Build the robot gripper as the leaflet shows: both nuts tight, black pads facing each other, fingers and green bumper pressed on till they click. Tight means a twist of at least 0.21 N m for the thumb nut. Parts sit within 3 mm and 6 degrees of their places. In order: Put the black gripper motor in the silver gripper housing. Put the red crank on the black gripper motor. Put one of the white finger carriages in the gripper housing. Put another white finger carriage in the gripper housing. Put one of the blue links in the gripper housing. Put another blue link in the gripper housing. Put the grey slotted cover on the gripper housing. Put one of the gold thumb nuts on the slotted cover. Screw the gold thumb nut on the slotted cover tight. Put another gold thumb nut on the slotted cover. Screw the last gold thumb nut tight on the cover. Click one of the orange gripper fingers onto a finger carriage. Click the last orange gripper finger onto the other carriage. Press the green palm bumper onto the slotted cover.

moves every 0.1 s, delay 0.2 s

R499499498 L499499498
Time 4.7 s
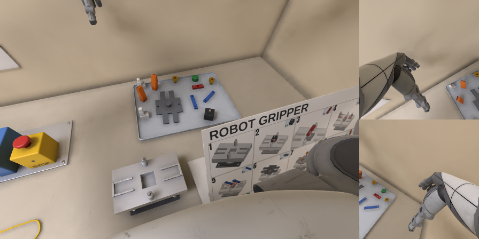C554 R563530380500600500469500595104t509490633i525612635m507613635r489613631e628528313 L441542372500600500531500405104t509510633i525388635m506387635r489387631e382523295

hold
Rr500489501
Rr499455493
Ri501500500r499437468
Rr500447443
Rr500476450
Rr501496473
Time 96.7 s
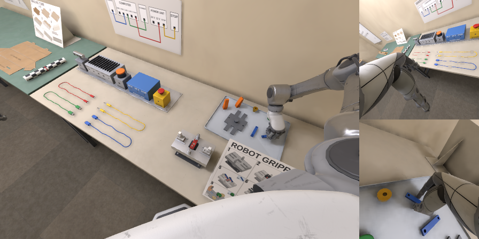C554 R618679354500600500508500400005t516535634i517567635m507547580r489544571e616561329 L372590301500600500531500405104t509510633i525388635m506387635r489387631e348572199

Rt501504500i500496500
Rt501506498i501493498
Rt502521492i504479491m500500497r500500497
Rt504534483i507466482
Rt505538480i507464479m500500496r500500497
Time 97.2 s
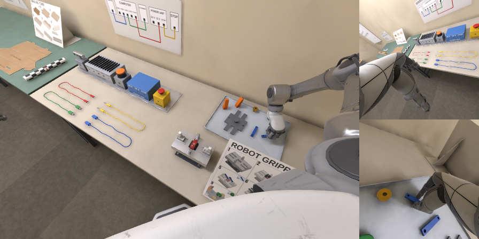C554 R618679354501600500508500400001t517538634i517564635m507547580r489544571e616561329 L372590301500600500531500405104t509510633i525388635m506387635r489387631e348572199

Rt503530484i505472484m500500497r500500497
R500502499t504530484i506472484m500500497r500500497
Rt504531483i506471483m500500497r500500497
R498499497500499501500t504532482i506470482m500500497r500500497
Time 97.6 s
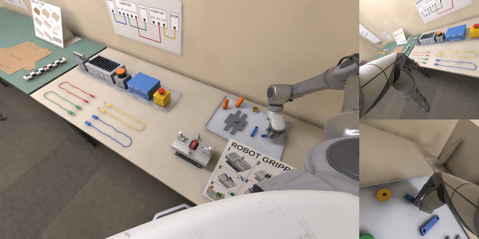C554 R619678354501600500508500400000t518545632i519557633m507547576r489544567e616561330 L372591301500600500531500405104t509510633i525388635m506387635r489387631e349572199

R496496495t504532482m500500497r500501497
R496494495t504532482m500500497r500501497
R497494495t504532482m500500497
R498495496t504532482m500500497r500501498
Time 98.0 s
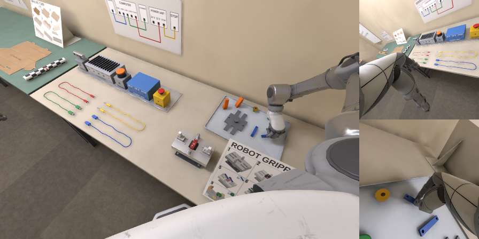C554 R617677353500600500509500400000t518545632i519556633m507547572r489544563e617559329 L372590301500600500531500405104t509510633i525388635m506387635r489387631e348572199

R499496497t504532482m500501497
Rt504532482r500501499
Rt504532482r500501499
Rt504532482
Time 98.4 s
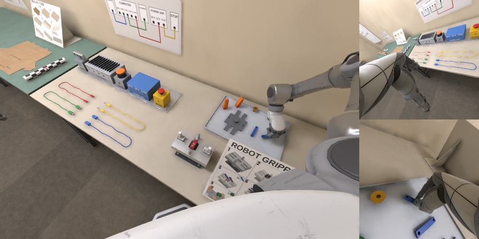C554 R617676352500600500509500400000t518545632i519557633m507548568r489545561e617557328 L372590301500600500531500405104t509510633i525388635m506387635r489387631e348572199

Rt504532482
Rt504532481
R500501499t504532481
R500504499t504532482i506470481
R500505499t504532482
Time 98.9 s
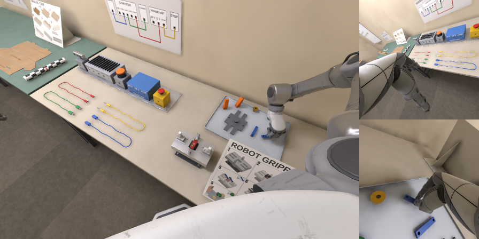C554 R617676352500600500509500400000t518545632i518557633m507548568r489546560e617558328 L372590301500600500531500405104t509510633i525388635m506387635r489387631e348572199

R500505499500501500500t504532482
R500505499t504532482
Rt504532482
R500499499t504532482
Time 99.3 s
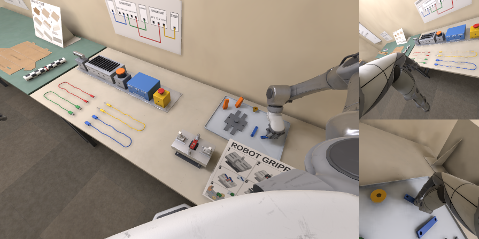C554 R617678352500600500508500400000t518545632i519557633m507548568r489546560e617560329 L372591301500600500531500405104t509510633i525388635m506387635r489387631e349572199

Rt504532482
Rt504532482
Rt504532482
Rt504532482
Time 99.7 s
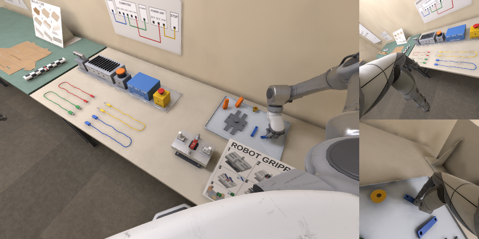C554 R617678352500600500508500400000t518545632i519557633m507548568r489546560e617559329 L372590301500600500531500405104t509510633i525388635m506387635r489387631e348572199

Rt504532482
Rt503530484i505472483m500500501r500500501
Rt501515493i503486492m500499505r500499504
Rt498495501i499504500m500497507r500499507
Rt498487502i497513502m500499509r500498509
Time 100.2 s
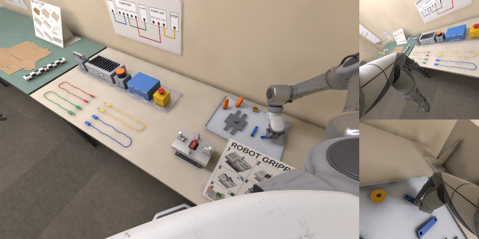C554 R617678352500600500508500400000t518545632i520557633m507548569r489546561e617559329 L372590301500600500531500405104t509510633i525388635m506387635r489387631e348572199

Rt497486503i495514503m500500507r500498507
Rt498487502i498509502m500500503
Rm500500502
Rt500499500
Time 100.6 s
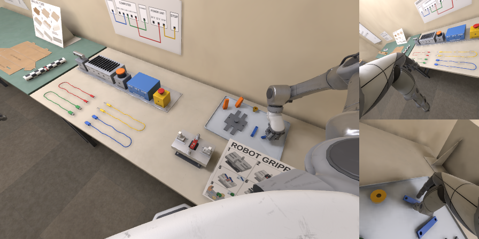C554 R617678352500600500508500400010t515532634i517570636m507547579r489543571e617560329 L372590301500600500531500405104t509510633i525388635m506387635r489387631e348572199

Rt500501500
hold
Rt500501500
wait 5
R500496499
R500489499
R500485498
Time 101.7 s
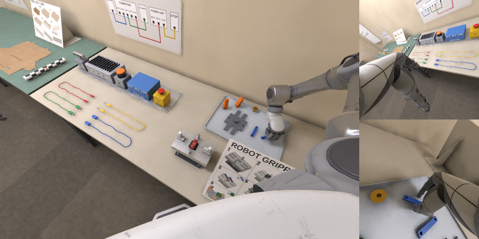C554 R617678352500600500508500400011t515531634i517570636m507547580r489543571e617559329 L372590301500600500531500405104t509510633i525388635m506387635r489387631e348572199

R500486499
R499489499
R500493499
hold
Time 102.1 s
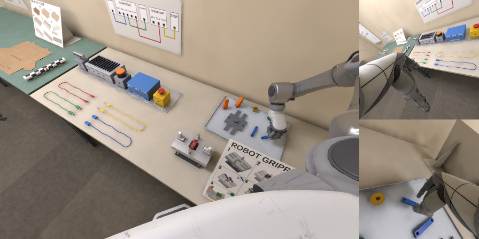C554 R617673352500600500508500400011t515531634i517570636m507547580r489543571e619555328 L372590301500600500531500405104t509510633i525388635m506387635r489387631e348572199

hold
R499490500500498500500
R498479500500495500500
R494466502500491500500
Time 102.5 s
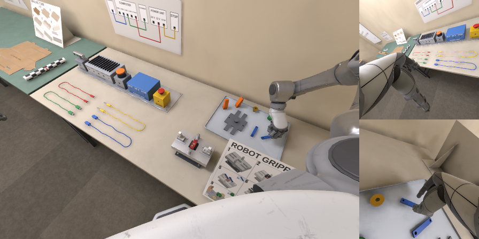C554 R617671352500600500508500400011t515531634i517570636m507547580r489543571e619553327 L372590301500600500531500405104t509510633i525388635m506387635r489387631e348572199

R492459503500487500500
R490458504500486499500
R491463504499488499500
R493472503499492500500
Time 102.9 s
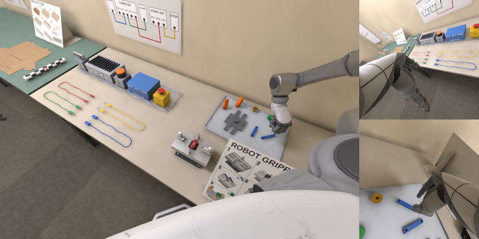C554 R614657353500600501523501403011t515531634i517570636m507547580r489543571e621542325 L372590301500600500531500405104t509510633i525388635m506387635r489387631e348572199

R496482501499496500500
R498490500499498500500
R499495500
hold
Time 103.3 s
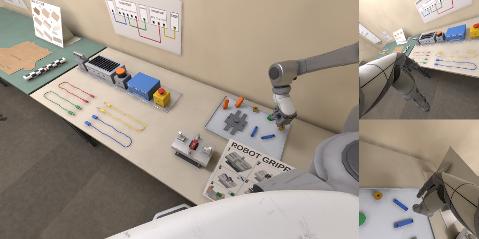C554 R612647355500600500532500405011t515531634i517570636m507547580r489543571e622537323 L372591301500600500531500405104t509510633i525388635m506387635r489387631e348572199

hold
hold
Rt500499500i499502500
Rt498491502i498512502
Rt496476502i499527502
